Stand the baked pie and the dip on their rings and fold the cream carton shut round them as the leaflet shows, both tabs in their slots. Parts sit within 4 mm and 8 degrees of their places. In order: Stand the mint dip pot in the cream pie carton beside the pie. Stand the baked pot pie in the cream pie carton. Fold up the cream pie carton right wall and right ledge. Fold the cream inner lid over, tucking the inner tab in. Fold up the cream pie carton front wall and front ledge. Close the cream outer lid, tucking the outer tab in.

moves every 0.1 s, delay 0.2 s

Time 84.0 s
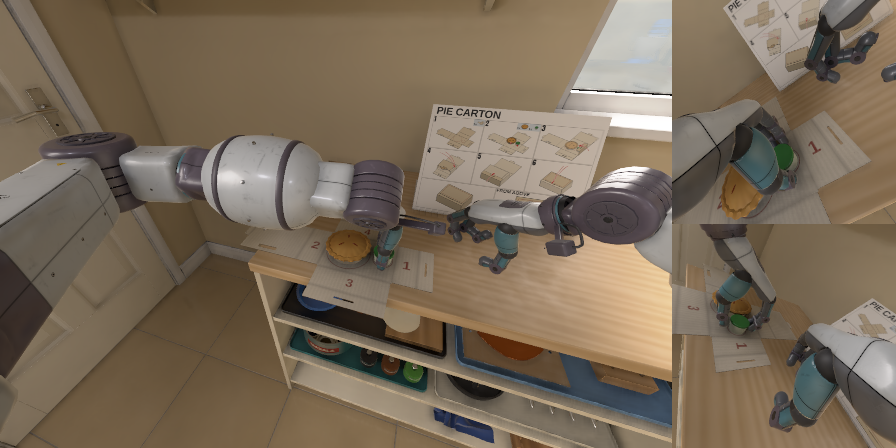C538 R574596350495599515453485587032t524522635i524594637m508554593e650562225 L529606356500600500466500406053t521480653i530406655m506407654e405549348 E525538

Lt500501500m500497500
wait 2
L500499500
L500496500
L500491500
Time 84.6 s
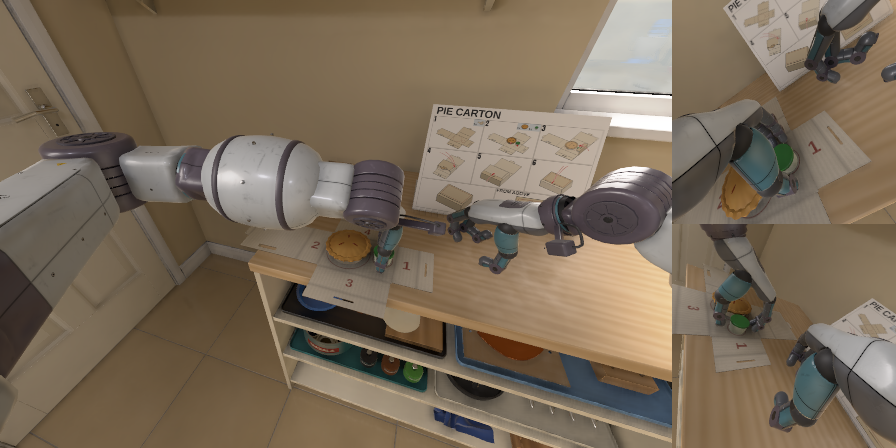C538 R574596350495599515453485587032t524522635i524594637m508554593e650562225 L529606356500600500466500406064t521484653i530400655m506400654e405549348 E525538

L500482500
L499475500e500485501
L495475501
L490478502
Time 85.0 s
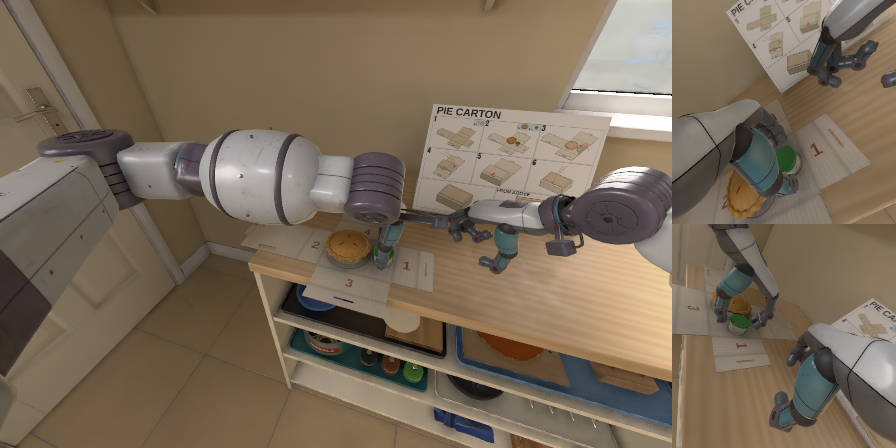C538 R574596350495599515453485587032t524522635i524594637m508554593e650562225 L529601356500600500466500406064t521484653i530400655m506400654e405545348 E525538

L484483504
R500500500 L482487506
L488493504
hold
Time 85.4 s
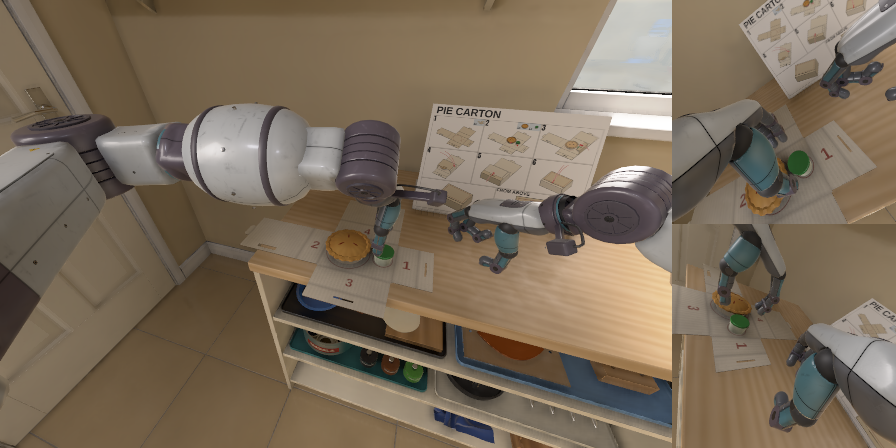C538 R574596350495599515453485587032t524522635i524594637m508554593e650562225 L524592358500600500466500406064t521484653i530400655m506400654e399541346 E525538

L500500500
hold
hold
Lt501503501i499495501m500506498
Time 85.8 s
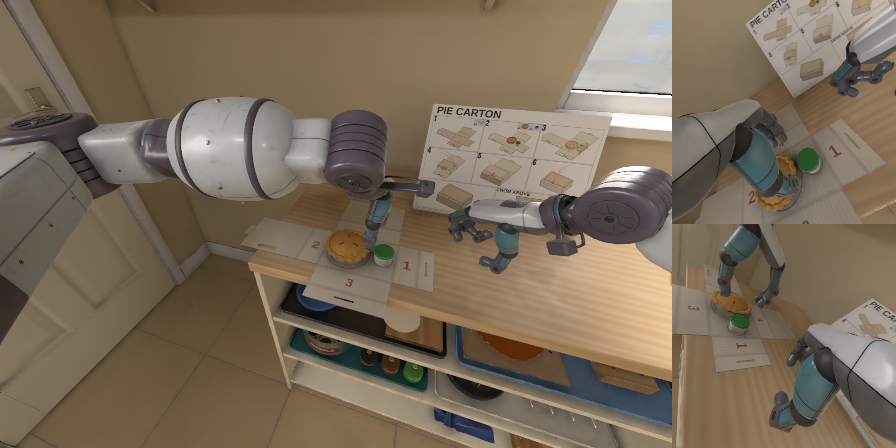C538 R574596350495599515453485587032t524522635i524594637m508554593e650562225 L522590358500600500466500406064t521484653i530400655m506400654e397541346 E525538

Lt500512501i496486501m501522486
Lt500521500i493477499m502538465
Lt500524498i493478497m502538449
Lt500519498i495487498m503520457
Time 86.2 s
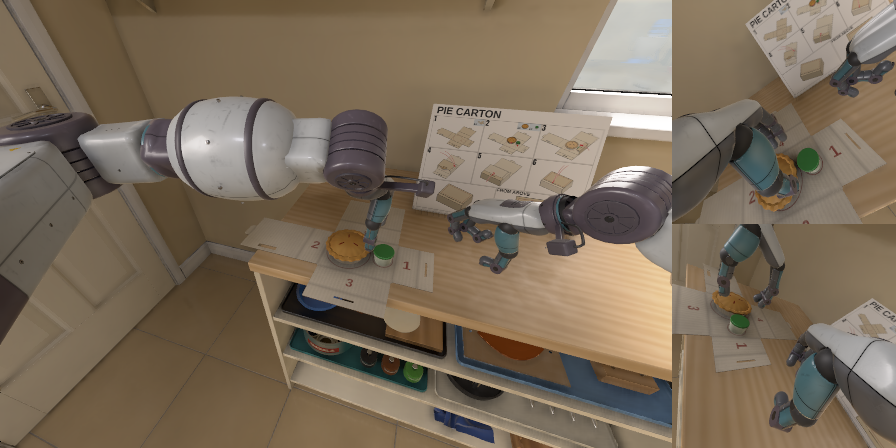C538 R574596350495599515453485587032t524522635i524594637m508554593e650562225 L522590358500600500466500406068t521491654i528391656m506415646e398541346 E525538

Li498492498m501508474
Lm500502490
Lm500501495
Lm500500498
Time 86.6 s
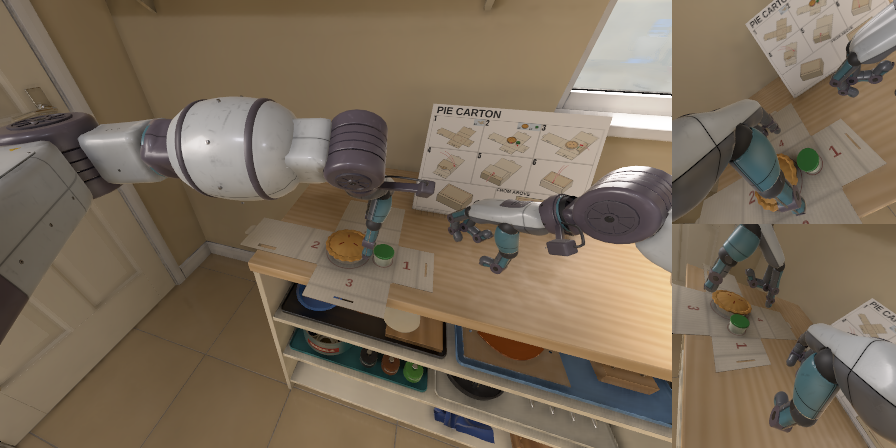C538 R574596350495599515453485587032t524522635i524594637m508554593e650562225 L522590358500600500466500406084t521513652i522371653m508445596e398541346 E525538

hold
L497500501500501500500t500490502i499504501
L492501502500504500500t500487502i499507502
L483502504500508500500t500485501i499509501e474498488
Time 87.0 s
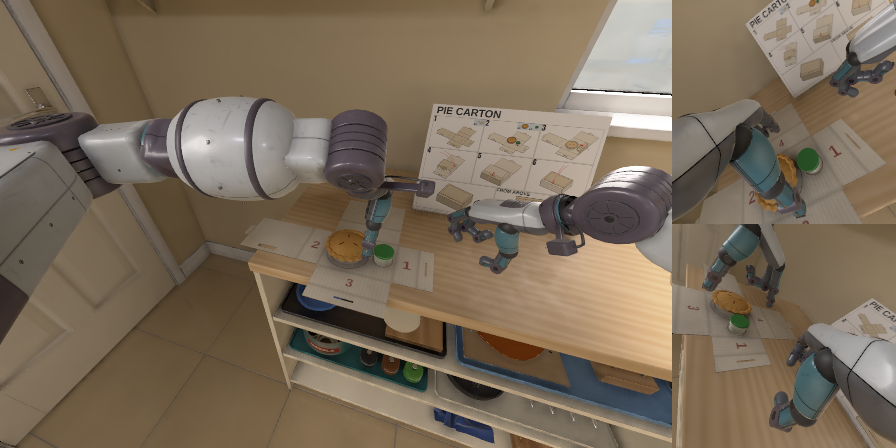C538 R574596350495599515453485587032t524522635i524594637m508554593e650562225 L522590358500600500466500406083t521512652i522371653m508445593e397541346 E525538

L472504507501513499500t500488500i500510501e458498478
L465504509501516499500t500490500i500510500
L461504510500517499500t500491499i500510500
R498501501 L461505511500518498500t500490495i500511500
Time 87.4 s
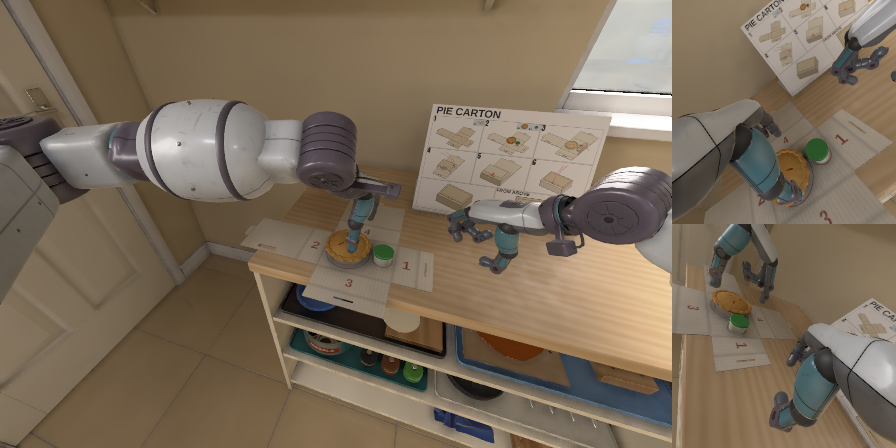C538 R574596350495599515453485587032t524522635i524594637m508554593e650562225 L512592361500600501450501413060t521495653i521384655m508445593e382541338 E525538

R495502502 L461505511501518498500t501489488i500511497
R488504504 L460505511501518499500t502489484i501511491
R481506506 L460505511500519499500i502510486
R476507508 L461505511500519498500i501504492
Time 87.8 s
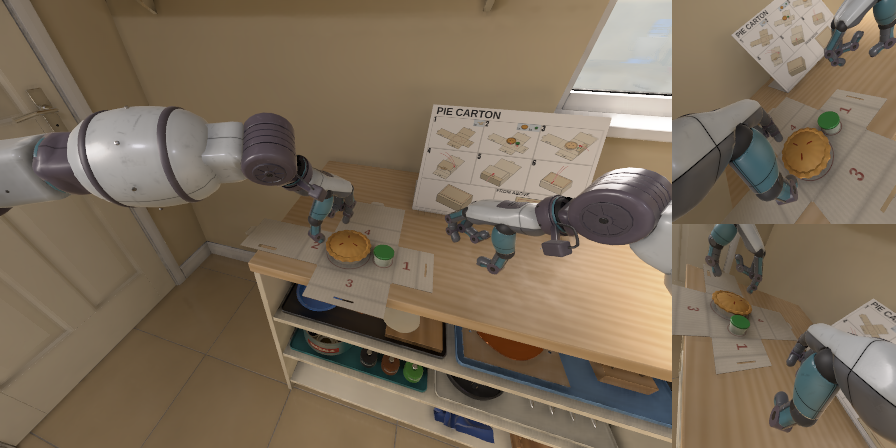C538 R572597351495599515453485587032t524522635i524594637m508554593e649563227 L495594366502600502429503430038t522480643i521399651m508445593e362542323 E525538

R474508508e491503520 L461505511500518498500i502503492
R476510508 L461505511500518499500t499500499i501502495
R481511507 L461505511500518499500t500500499
R487512504 L461505511500518499500
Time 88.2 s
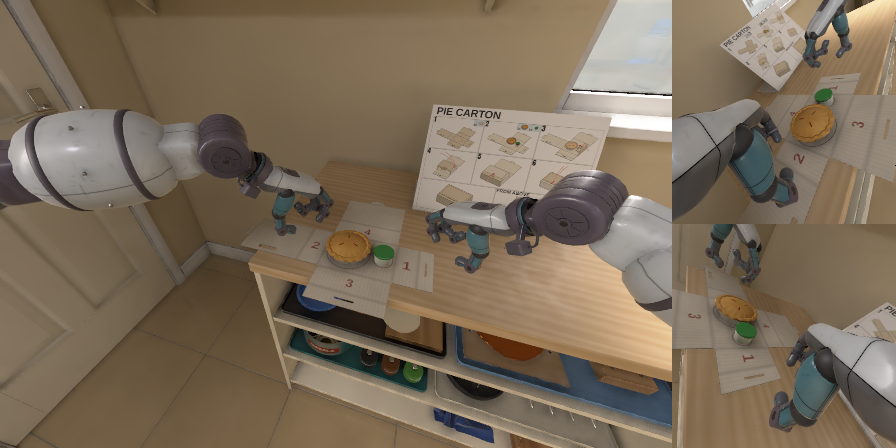C538 R562601355495599514453485587032t524522635i524594637m508554593e646565234 L479596370504600502412505452032t523477636i524406639m508445593e350541310 E525538

R493511502 L461505510500518499500
R497508500 L462507510500518499500
L464511510500517500500
L466515510500516500500
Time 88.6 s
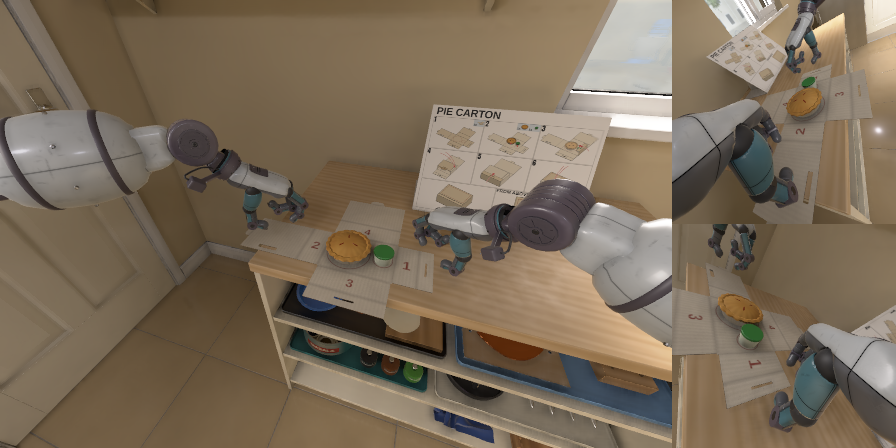C538 R558605356495599515453485587032t524522635i524594637m508554593e644568237 L463599375507600502403507477031t523477635i524406637m508445593e344541303 E525538

L468519509500515500500
L474518507500512500500
L482514505500509500500
R500500500 L490508503500505500500
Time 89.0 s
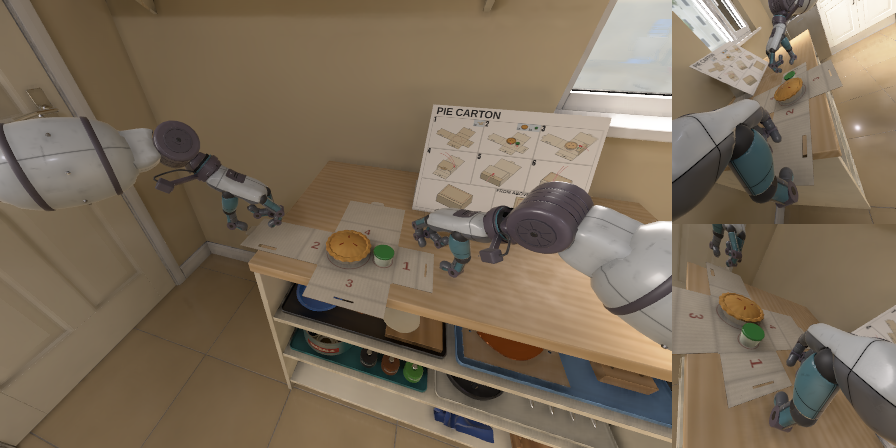C538 R558605356495599515453485587032t524522635i524594637m508554593e644568237 L449606379509600501400509500031t523477635i524406637m508445593e343541301 E525538

hold
hold
hold
R499506501 L501505498
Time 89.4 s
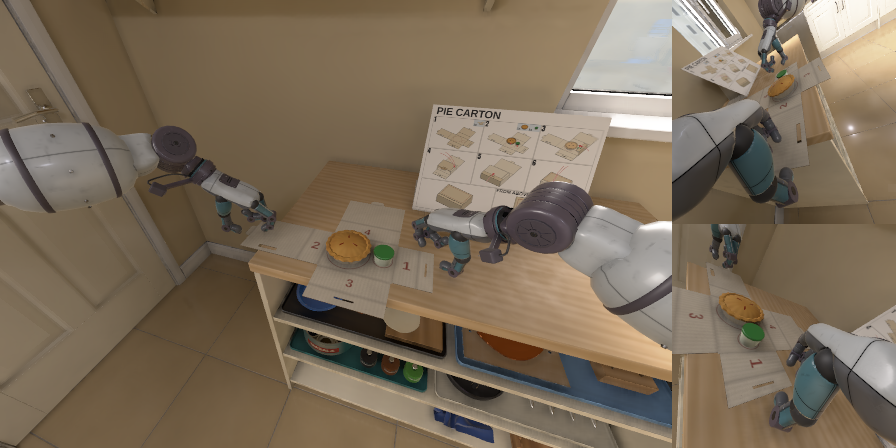C538 R558605356495599515453485587032t524522635i524594637m508554593e644568237 L447608380509600501400509503031t523477635i524406637m508445593e343541301 E525538

R498511501 L502510496
R497512501 L502512497
R498509501 L502510499
R499507500 L501507500
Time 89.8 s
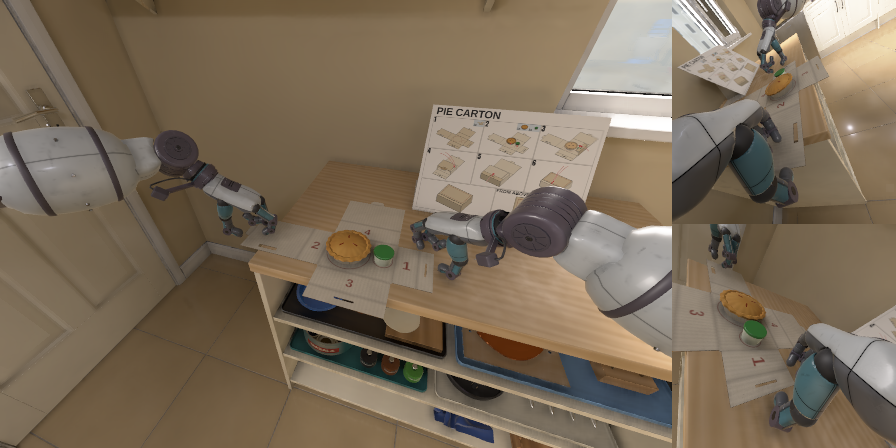C538 R557608357495599514453485587032t524522635i524594637m508554593e643570237 L448611378509600501400509503031t523477635i524406637m508445593e343542301 E525538

R500504500 L500504500
R500504500t500500501
hold
hold
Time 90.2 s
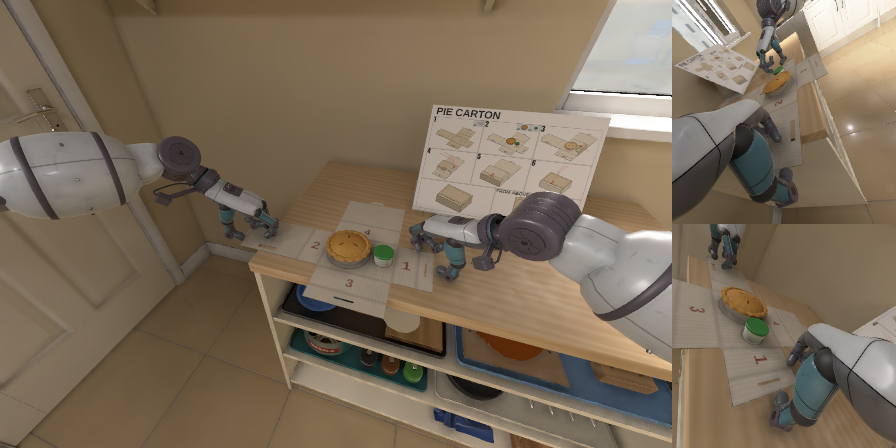C538 R557610357495599514453485587031t523523635i524594637m508554593e643571237 L448613379509600501400509503031t523477635i524406637m508445593e343542301 E525538

R499502500 L501500501500500499500
R499500500 L502500501500500497500
R498500500 L503500500
R498500500t501499501 L504499499
R498500500 L504498499
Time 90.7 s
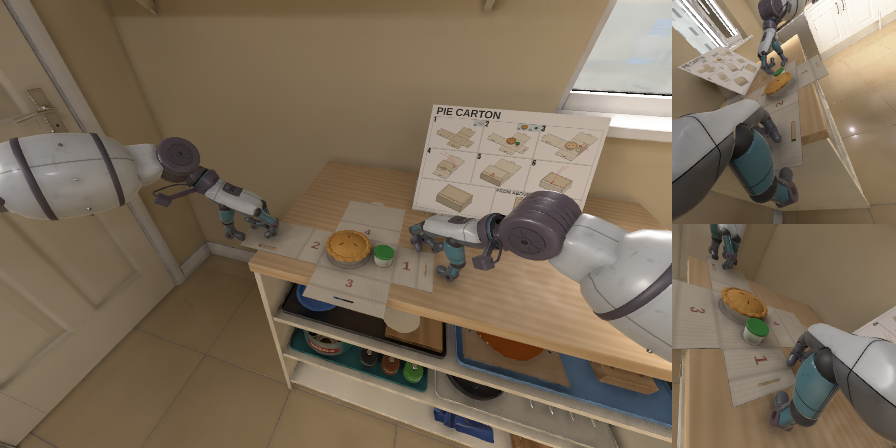C538 R557609356495599514453485587031t523523636i524594637m508554593e643571237 L449613378511599501401511502031t523477635i524406637m508445593e343542301 E525538

R498501500 L503498499500500501500
R497501501t501499501
R496502502 L501499500
R496502501 Lt501500500
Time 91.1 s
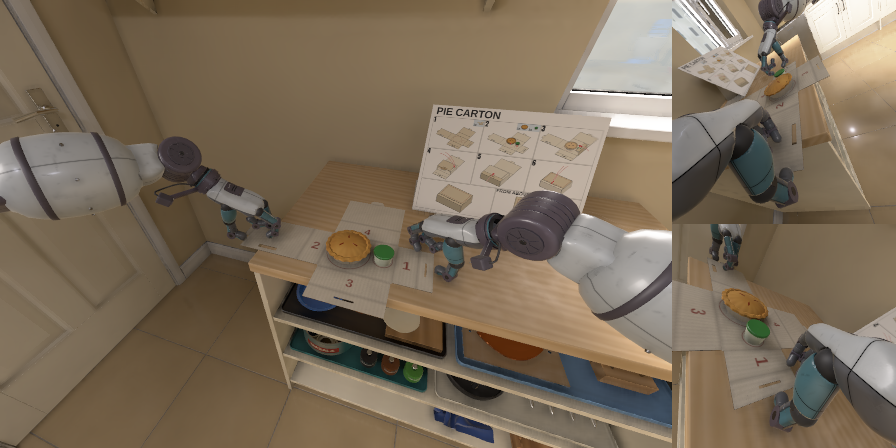C538 R556609357495599514453485587032t523522636i524594637m508554593e643571238 L450612378511599501401511503032t523478635i524406637m508445593e343542302 E525538

R497502501t502500500
hold
R498501501t503501500
R498500500
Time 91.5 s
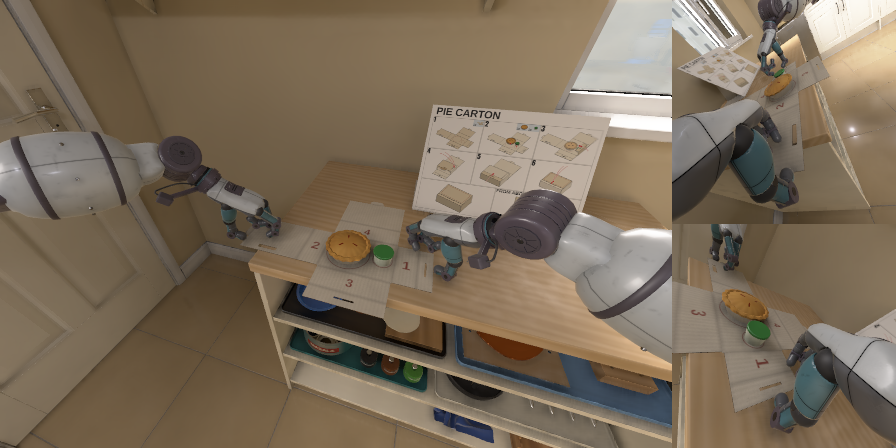C538 R555609357495599514453485587033t523521636i524594637m508554593e643571239 L450612378511599501401511503032t524478636i524406637m508445593e343542302 E525538

R498497500t503501499
R497491501t503502499
R496485501t503502499e500491505
R494483502t503502499
R494485502 Lt501498500
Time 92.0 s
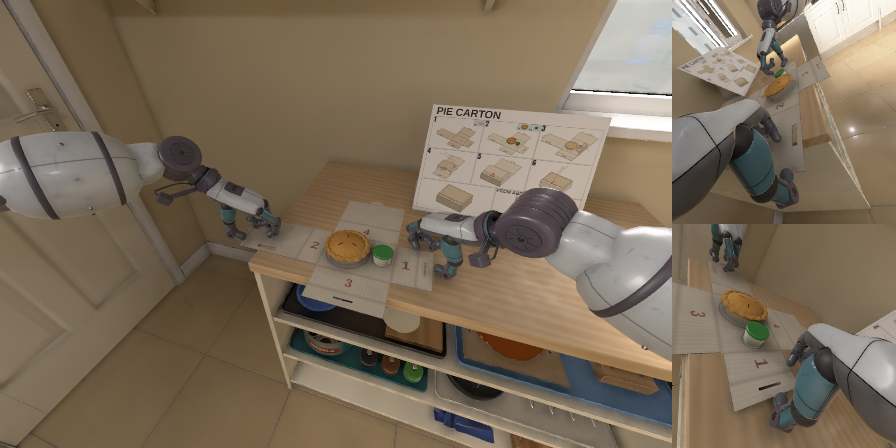C538 R555607357495599515453485587033t523521636i524594637m508554593e643569239 L450612378511599501401511503033t524479636i524406637m508445593e343542301 E525538

R499496500
R506509498t503501499
R509516497498500499500 Lt500498499
R509516498496500498500t499500500 Lt500498499
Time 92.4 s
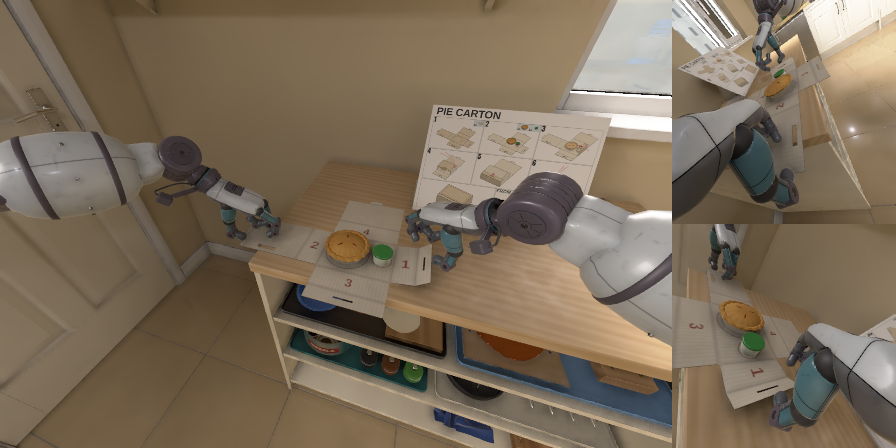C538 R554603357495599514453485587031t525523635i524594637m508554593e643568239 L450612378511599501401511503032t524478636i524406637m508445593e343542301 E525538

R504512499t498499500
R500508500500500500500
R496504501
R494502502499501499500
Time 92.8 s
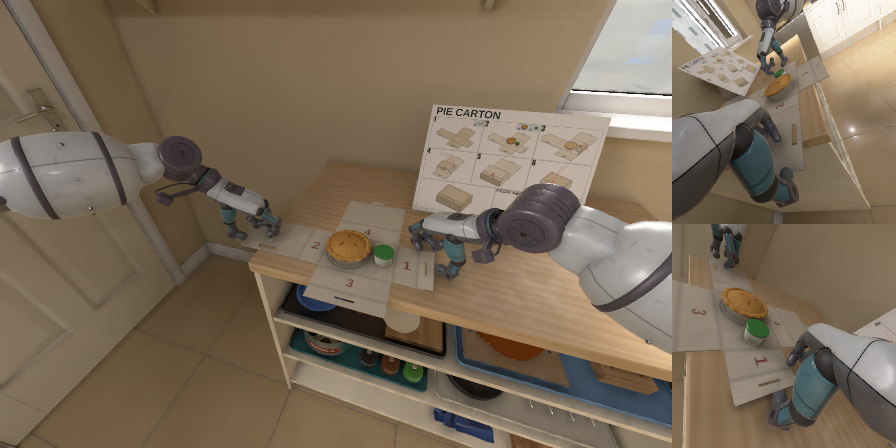C538 R557609356496599511453489587031t525523635i524594637m508554593e643570239 L450612378511599501401511503031t524477635i524406637m508445593e343542301 E525538

R494501503497501498500t499500501
R496501503495501497500
R497499503491503495500 Lt500500501
R498498504488505493500e489482528 Lt500501500
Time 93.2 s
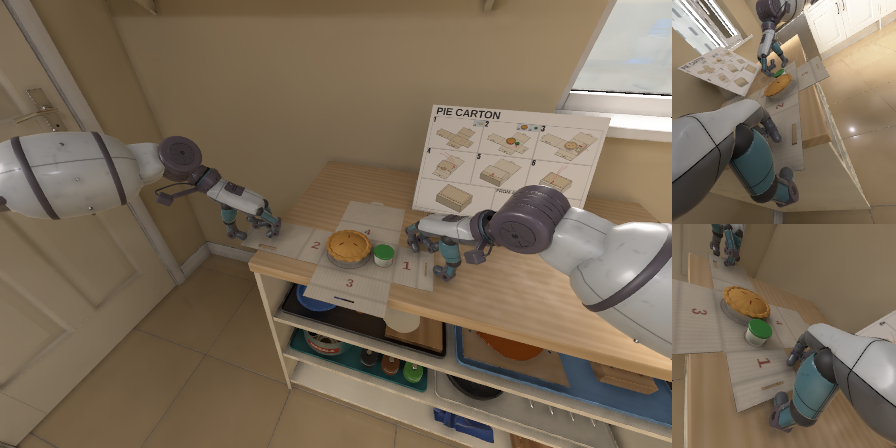C538 R555610357498600509453492588032t523522635i524594637m508554593e641569243 L450612378511599501401511503031t524477635i524406637m508445593e343542302 E525538

R499497504488506494500 Lt501500500
R499498503489506495500t502501500 Lt500499499
R499500501491503496500
R499501501494501497500t503501499
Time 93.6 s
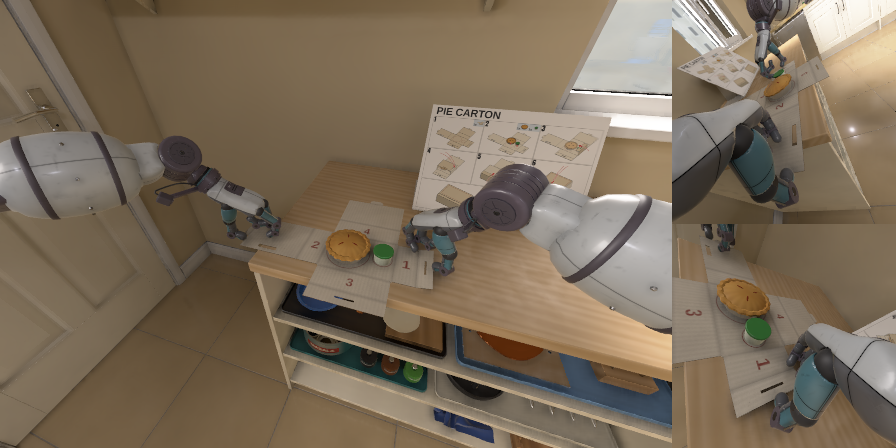C538 R555609357506600493460509591032t522522636i524594637m508554593e637563253 L450612378511599501401511503032t524478636i524406637m508445593e343542301 E525538

R499501500497501498500
Ri500501501
R500502500499500499500t503501499 Lt501499500
hold
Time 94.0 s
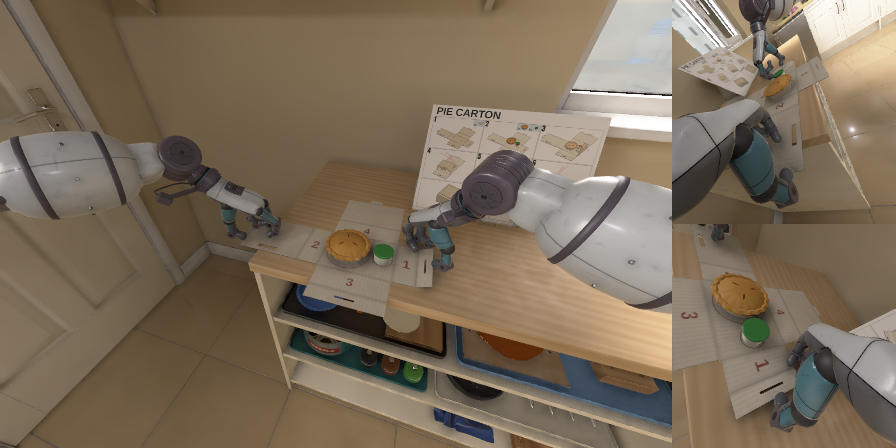C538 R555609358509599486462517591032t523522636i524593637m508554593e635561256 L450612378511599501401511503032t523478636i524406637m508445593e343542301 E525538

hold
hold
Ri499501502 L501499500
L502498500
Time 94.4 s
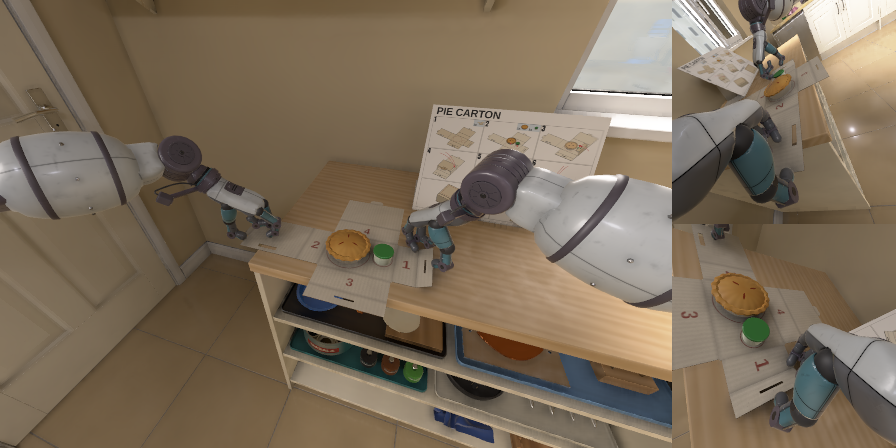C538 R555608358509598485461517591032t523522635i524593637m508554593e635561256 L450612378511599501401511503032t524478636i524406637m508445593e343542302 E525538

Rt503502500 L503498499500499500500
L503496499
Ri499502501 L504488499
L505479499t501498499
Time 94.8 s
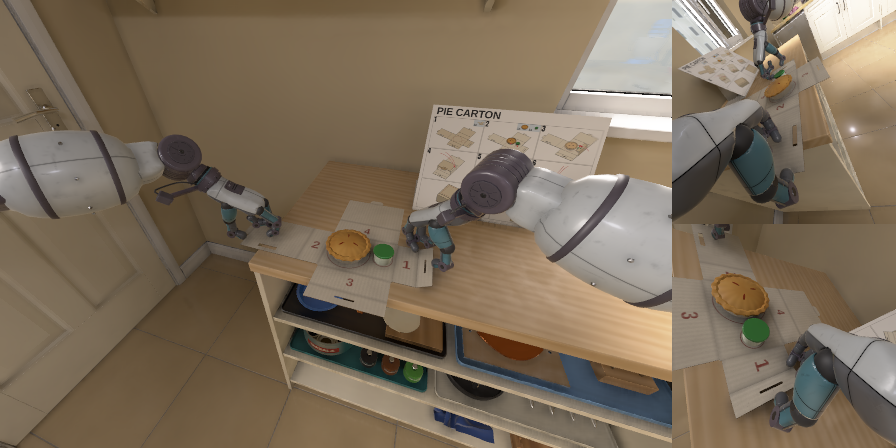C538 R555608358509598485461517591032t523522636i524593638m508554593e635561256 L450611378511599501401511502033t523479636i524406637m508445593e343542301 E525538

L507475498
L509474497t501497498
L511474497e502495504
Ri499503500 L511479497t502496498e501495504
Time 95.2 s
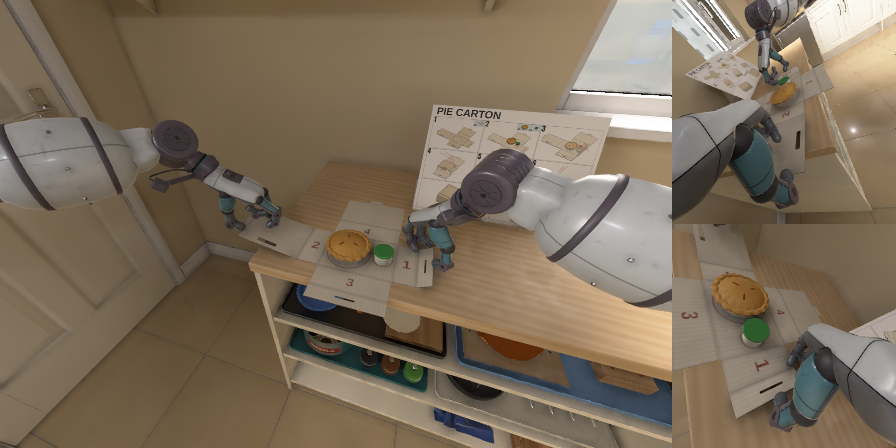C538 R555608358509598485461517591032t523522636i524593638m508554593e635561256 L452601377510599502401510502033t523479636i524406637m508445593e343541301 E525538

L502498500
Rt504502499 L492520503
L485532505499500498500
L483532506499500496500
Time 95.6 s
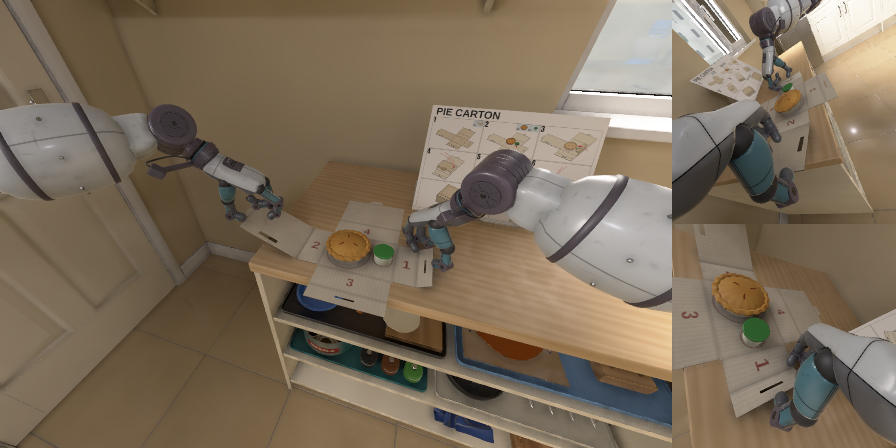C538 R555609358509598485461517591032t523523636i524594637m508554593e635561256 L452599378510599501401510502031t524477635i524406637m508445593e343540301 E525538

Ri499502501 L481523509500500493500
L482513513500500490500t500501500
L490508517500500491500t499502501
Ri499502502 L499506520500500493500
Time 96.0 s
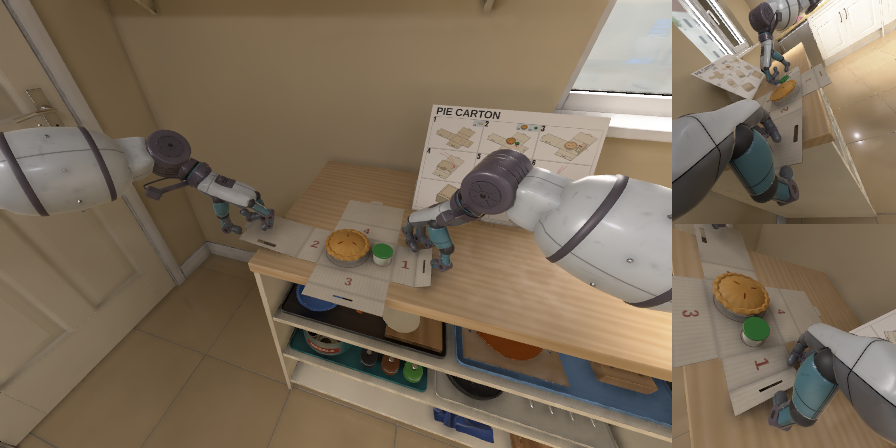C538 R555609358509599485461517591031t525523635i524594637m508554593e635561256 L445609381520598501402520502029t525475635i524406637m508445593e341541299 E525538

Rt501501500 L503505514
hold
Rt500501500i499502502
hold
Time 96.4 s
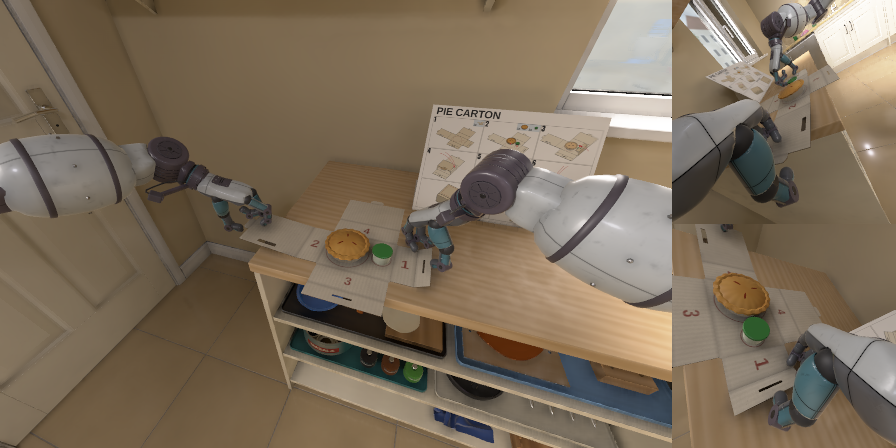C538 R554608358509599485461517591032t525523635i524594637m508554593e635561256 L445610387526596500404526502031t524477636i524406637m508445593e344543302 E525538

hold
L503503507500500504500
Rt499500500i500502501 L505505513500500508500
L506505510500501509500
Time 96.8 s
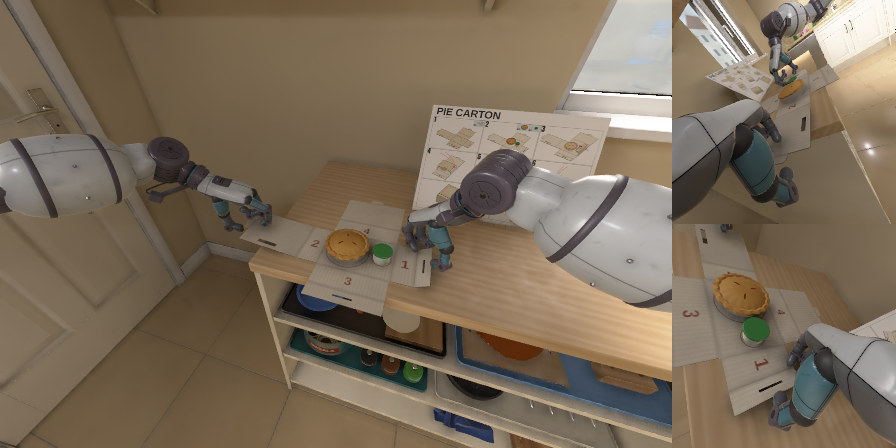C538 R555608358509599486462517591031t525523636i524594638m508554593e635561256 L446611388524597501403524502031t524477636i524406637m508445593e344543303 E525538

L506504503500500509500
Ri499502501 L505502499500500507500
L506501498500500505500
L505500499501500505500e503495505
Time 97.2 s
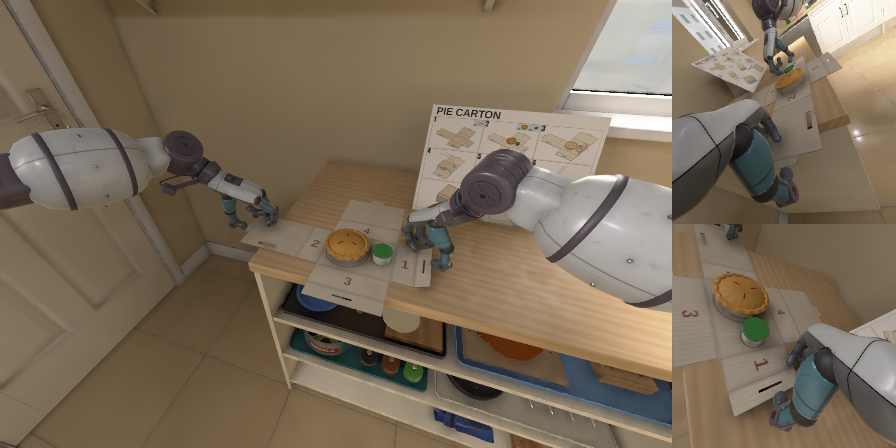C538 R554608358509599486462517591032t524523636i524594638m508554593e635561256 L447612390512599500401512503031t524477636i524406637m508445593e348544308 E525538

L504500500501500506500e504494506
L504499500500500507500e504499505
L504500499499500508500e506500508
L504499499500500509500e507499509
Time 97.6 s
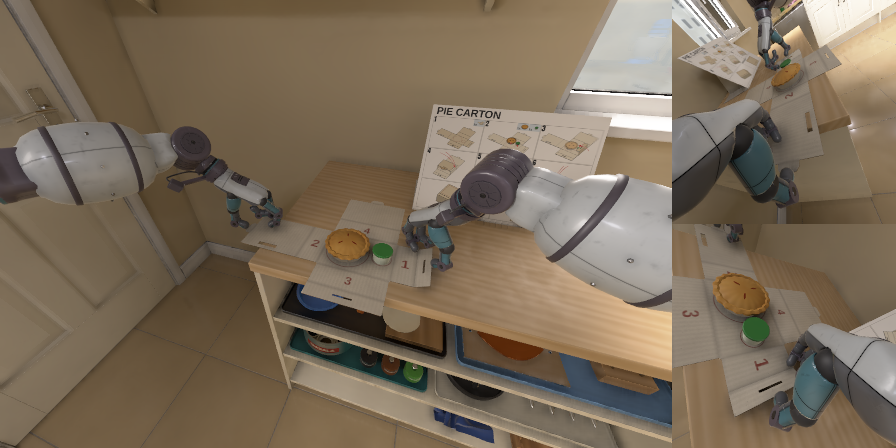C538 R554608358509599485462517591031t524523636i524594637m508554593e635561256 L449612389504600501400504503032t524478636i524406637m508445593e349542310 E525538

Ri499503500 L504498499500500509500
L505498499500500508500
L506499499500499508500
Ri499503501 L506499498500499506500t500499499
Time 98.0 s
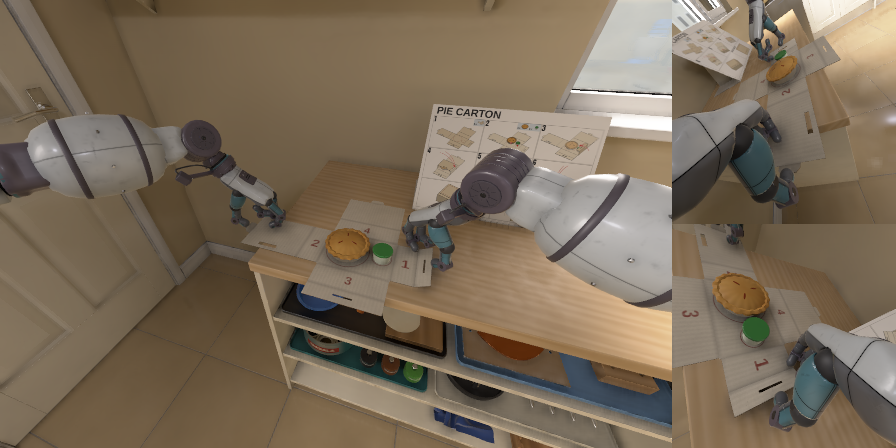C538 R554608358509599485462517591032t524523636i524594637m508554593e635561256 L449611389492600501400491503032t523478636i524406637m508445593e352541313 E525538

L507500498500500503500
L506500498500500500500
Ri499503502 L505500499500500497500
Rt499500499 L504501499500500496500t501499499
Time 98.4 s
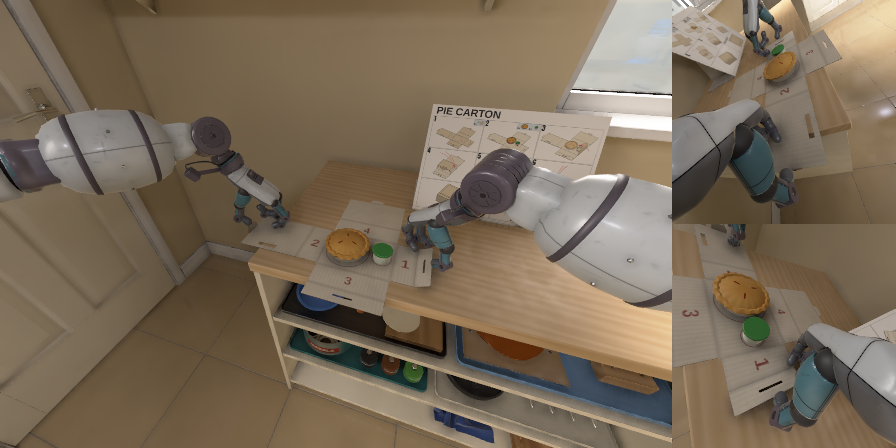C538 R554608358509598485462517591032t524523636i524594637m508554593e635561256 L452610388486599502401486502032t523478635i524406637m508445593e353541315 E525538

L503502499500500496500
L504502499500500495500
L503503499500500494500t500499500
Rt501500500 L502504499500500492500
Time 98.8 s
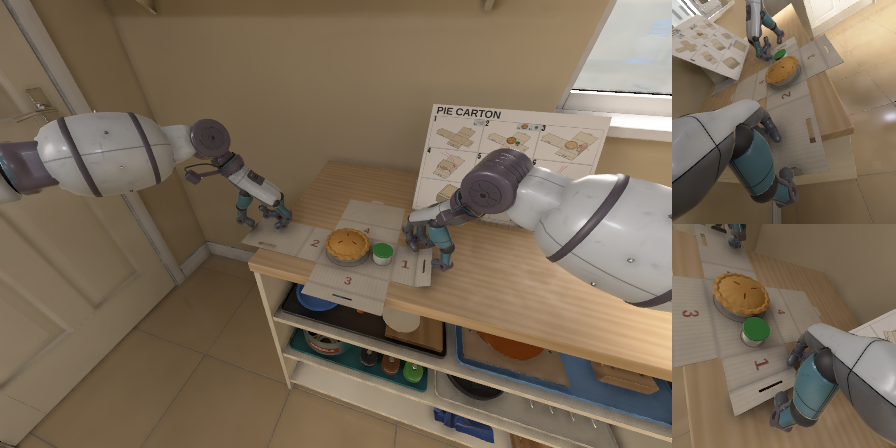C538 R554608358509599485462517591032t523522635i524594637m508554593e635561256 L453611388492600502400492503031t524477635i524406637m508445593e352542314 E525538

L500505500499500491500t500500501
L500504500500500494500
Ri499502502 L499501501500499498500t500501501
L497493503500494503500
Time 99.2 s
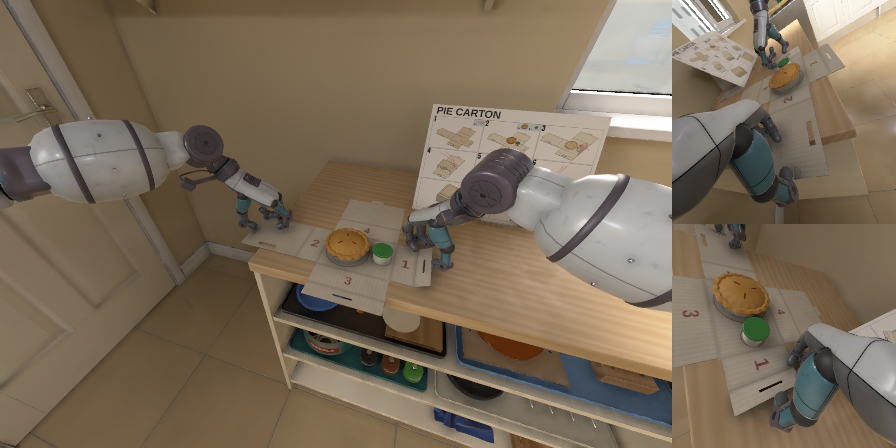C538 R554608358509599486462517591032t523522635i524594637m508554593e635561256 L454612387503600501400503502030t524477635i524407637m508445593e351543311 E525538

L494486505500489506500t500501501
L488485503500485503500
Rt501500500 L482490500501482498500
Ri499503501 L481499494503482493500
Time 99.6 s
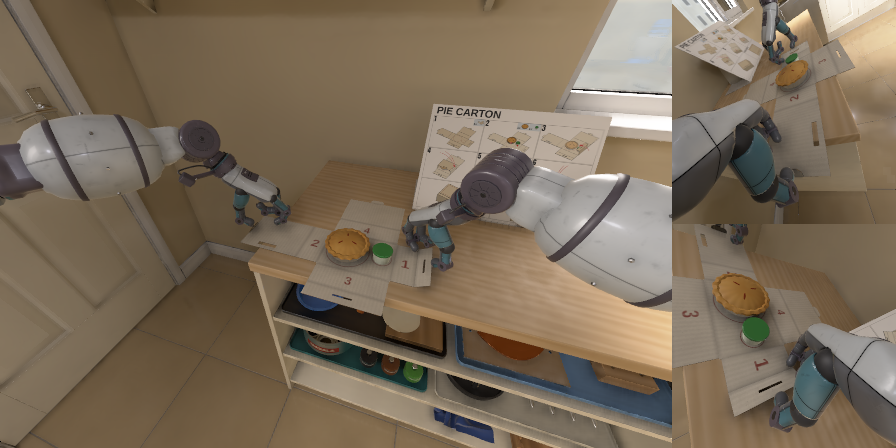C538 R554608358509599486462517591032t524522635i524593638m508554593e635561256 L451607388498600501401498488031t524478636i524406637m508445593e348541309 E525538

L484507491504482490500
L490512492504482491500
Ri499503501 L495513495503482493500
L500511498502481497500
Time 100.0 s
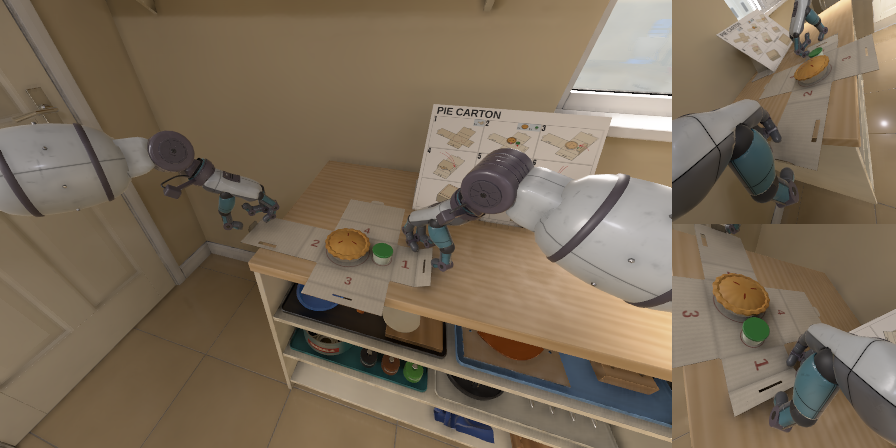C538 R555608358509599486462517591032t524522635i524594638m508554593e635561256 L445609386508599506408510462032t524478636i524406637m508445593e339540295 E525538

Rt500500501 L502506500501482500500
L504503500501489501500
L505501500500496501500
Rt500501500 L505500499499500501500
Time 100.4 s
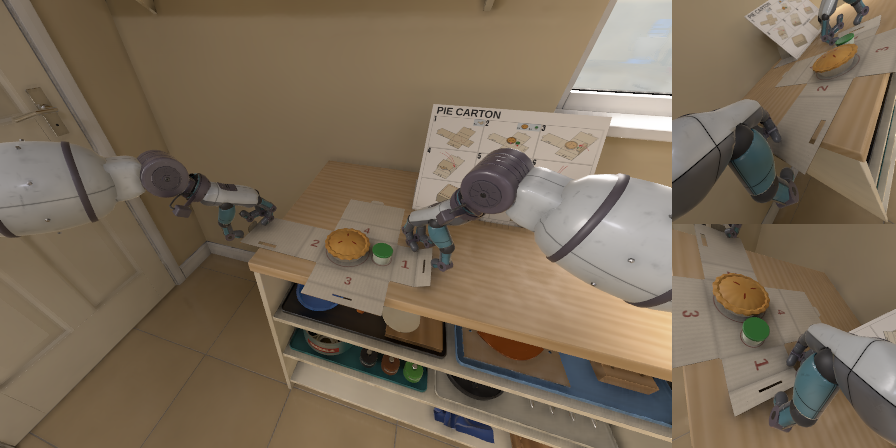C538 R554608358509599486462517591032t524522636i524594637m508554593e635561256 L445612386508599509420512441032t524478636i524406637m508445593e337539292 E525538

hold
Ri499503501 L502499500500500501500
Rt500501499 Lt500500499
hold
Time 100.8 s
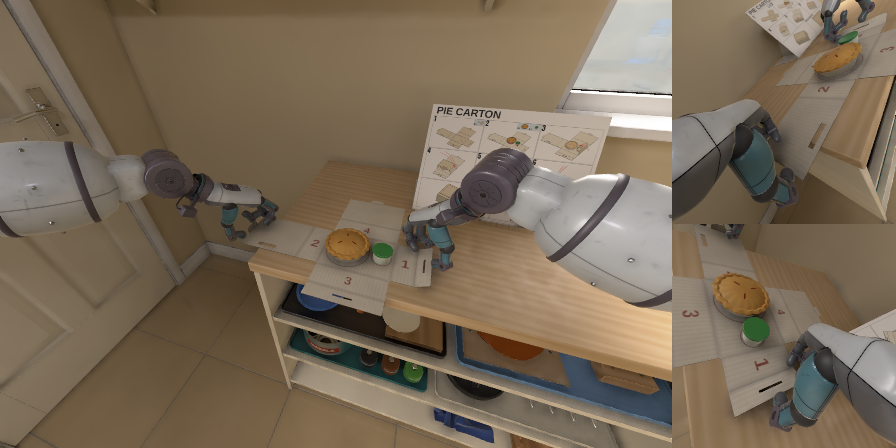C538 R554608358509599485462517591032t524522636i524594637m508554593e635561256 L447612385507599509420511441032t524478636i524406637m508445593e338539293 E525538

hold
hold
R499496502504500502500 L501500501
R497488504509499504500 L501500501500501500500
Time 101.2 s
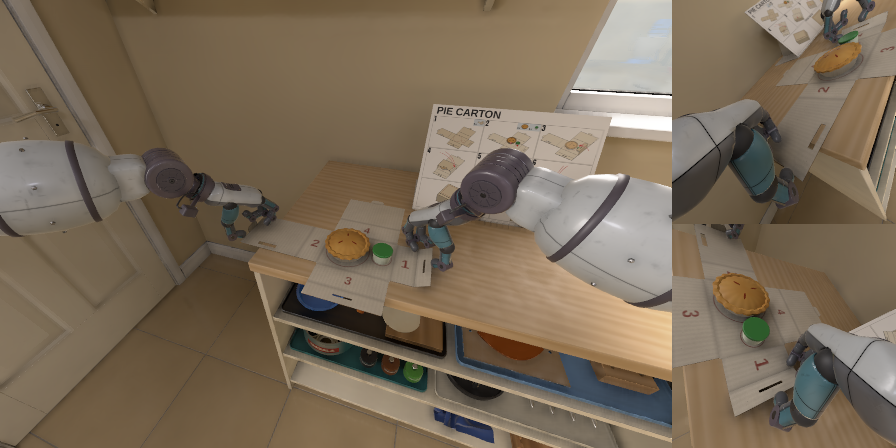C538 R554608358509599485462517591032t524522636i524594637m508554593e635561256 L447612385507599509420511441032t524478635i524406637m508445593e338539293 E525538

R495479503510499505500i500501500 Lt501499500
R491475503509499504500i500498499e505496493
R486474504507500503500e500493501
R482477506505500502500i500498499e496493508
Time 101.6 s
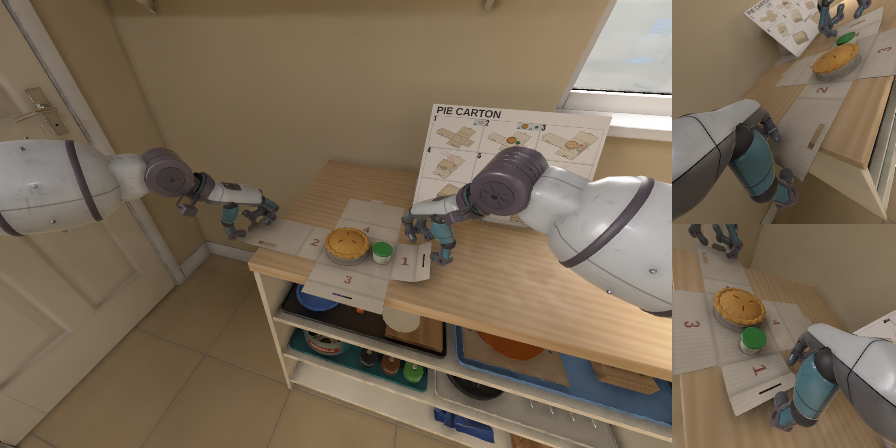C538 R552601360503600499460502592033t523523636i524596638m508554593e637562252 L447612385507599509419511442032t523478636i524406637m508445593e338540293 E525538

R479483507503500502500
R479486507503500502500i500499500
R486492505
R495498502500500500500
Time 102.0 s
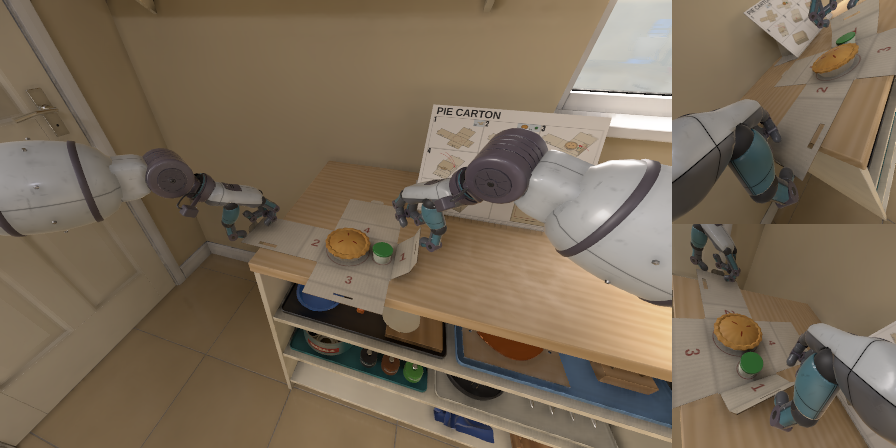C538 R543592362500600505460496591032t523523635i524594637m508554593e635560257 L447612385507599509419511442031t524477636i524406637m508445593e338540293 E525538

R509506497497500499500 Lt501500500
R520512494495500498500
R525517492495498498500t501499500
R525520491496495498500e510501485
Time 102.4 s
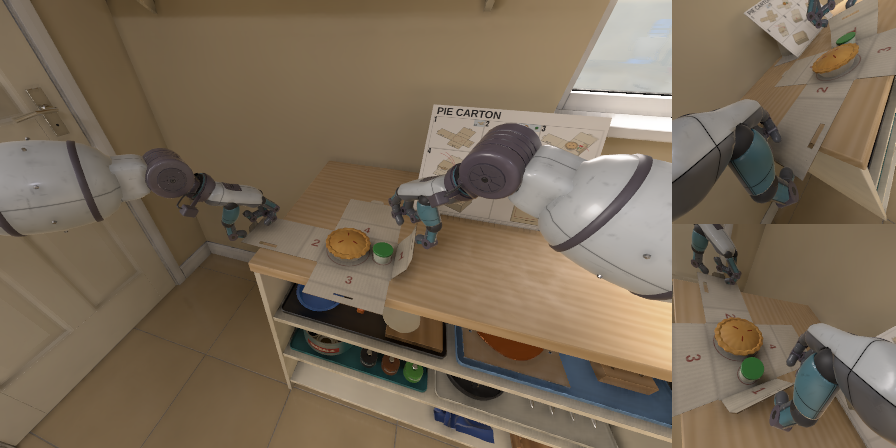C538 R546594362502600501460500592031t524523635i524594637m508554593e635560256 L447612385507599509419511442031t524477636i524406637m508445593e338540293 E525538

R522524492498495499500
R517527494501497501500
R510526495505498503500t499500500
R505520497508500504500
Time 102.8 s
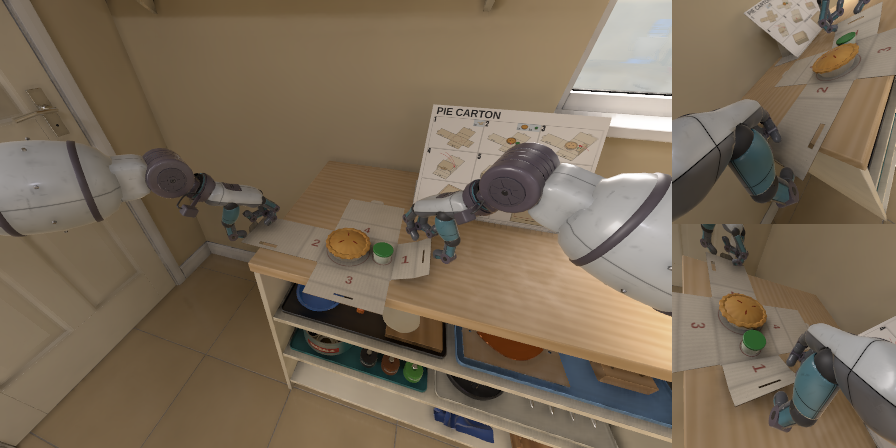C538 R555604358503600499454502589032t524522635i524594637m508554593e639563249 L447612385507599509419511442031t524477636i524406637m508445593e338540293 E525538

R498512499505502502500
R494506502500504500500
R493500504492504498500
R496499505486504496500
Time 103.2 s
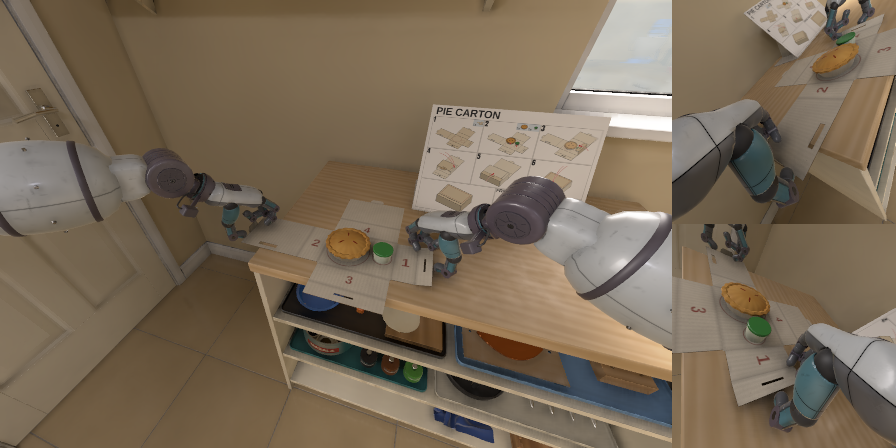C538 R555610358500600505456495590032t523522635i524594637m508554593e640568245 L447612385507599509419511442031t524477636i524406637m508445593e338540293 E525538

R497497505483505496500t501501500
R498497504482507498500e484482530
R498497504484509499500t502501500e486487524
R498497504486510500500t502501500i500502501e487491520
